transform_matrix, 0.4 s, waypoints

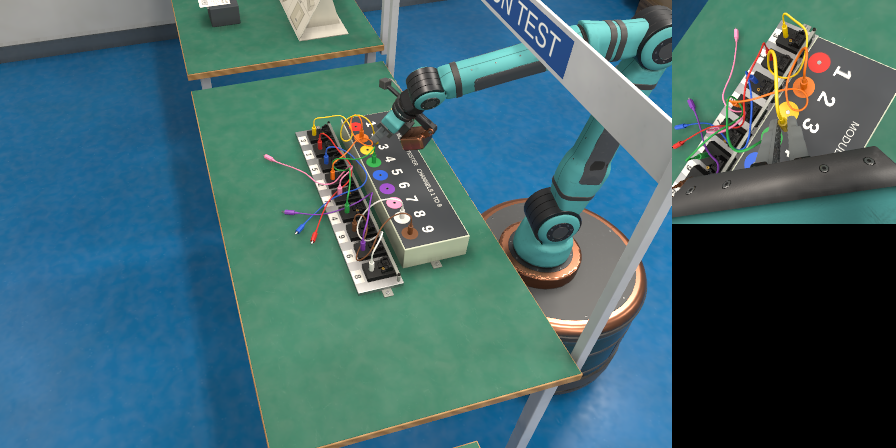R 596 -105 932, 43 -32 -84, -64 -77 -3, 12. Base. Camera 925 1175 1962, -11 -68 -72, -99 17 0
matrix: 0.640 -0.638 0.427 0.596 -0.550 -0.769 -0.324 -0.105 0.536 -0.027 -0.844 0.932; gripper: 0.012
base: 0.000 0.000 0.000

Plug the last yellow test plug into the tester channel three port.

matrix: 0.657 -0.632 0.411 0.591 -0.536 -0.775 -0.335 -0.105 0.530 0.000 -0.848 0.923; gripper: 0.000
